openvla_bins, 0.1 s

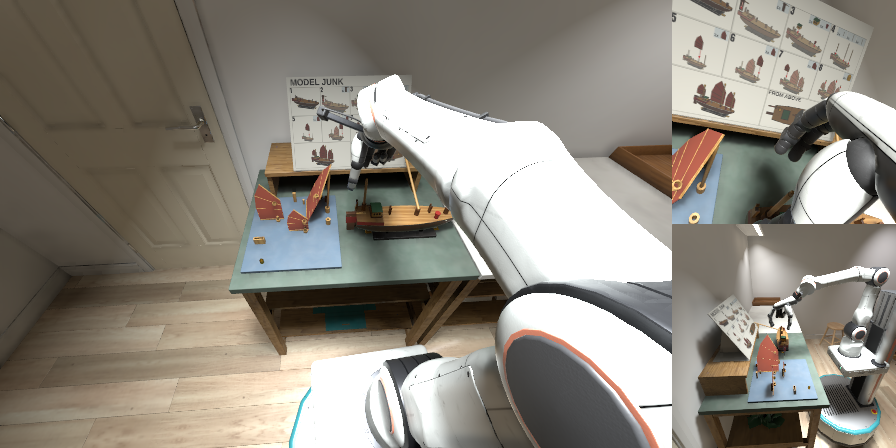R 65 -155 700, -17 57 80, 33 -74 59, 86, tips 22 6 177, 34 112 178, 9 115 178, -14 57 94, -31 56 84. Base. Head -8 47. Camera 648, 0 -68 -73

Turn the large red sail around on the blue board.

125 128 129 128 132 140 125 128 131 128 128 125 128 128 125 128 128 128 128 128 128 128 128 128 128 128 128
